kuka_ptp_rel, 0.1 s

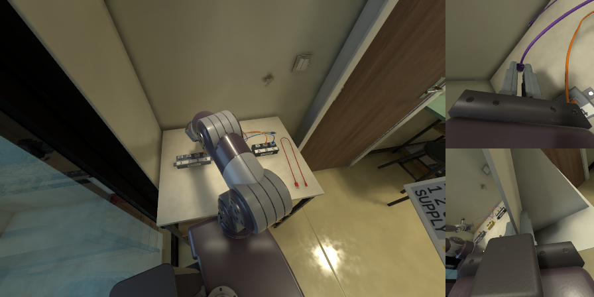R joints 41 21 20 91 -109 -92 77, 467 -265 335, 43 87 -22, 72 -48 -49, 7. L joints 98 -15 82 72 108 17 -3, 50 673 151, 17 74 -66, 37 -66 -65, 14. Torso joints 710. Base. Head 70 52. Camera -34 70 739, 21 58 -79, 94 -34 0

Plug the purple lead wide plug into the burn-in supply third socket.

R: PTP_REL {A1 0.03, A2 -0.61, A3 1.36, A4 -0.90, A5 0.00, A6 -0.07, A7 0.13}
R: GRIP(0.0)
L: PTP_REL {A1 4.41, A2 0.16, A3 -0.74, A4 5.33, A5 4.30, A6 7.45, A7 -1.97}
L: GRIP(0.2)
